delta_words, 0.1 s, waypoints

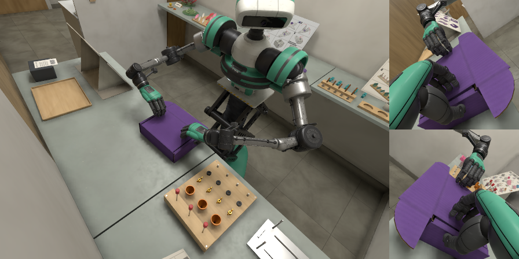R -104 674 733, 24 95 -22, 69 -33 -65, 34, tips 15 22 124, 20 72 126, 4 72 125, -12 73 121, -28 74 110. L 60 676 577, -23 94 23, 69 33 -64, 35, tips 15 -22 124, 21 -71 126, 4 -72 125, -12 -72 122, -28 -74 110. Base. Camera 1574, 8 73 68, 99 -11 0

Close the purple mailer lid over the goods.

R up 3 away 5 tipaway 4 tipleft 3 open 24t500486500i500514500m500514500r500513500l501511500 L right 4 up 2 tipnear 3 tipright 4 open 24t500514500i500486500m501485500r500486500l500486500 B500500500
